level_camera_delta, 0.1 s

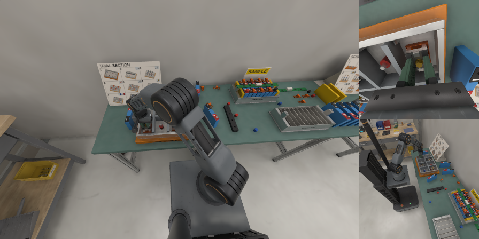R -209 625 393, 1 100 -2, -100 1 -3, 22. Base. Head -5 56. Camera 718, 0 83 56, 100 0 0

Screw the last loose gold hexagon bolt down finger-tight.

R500500500500500500478 E500499
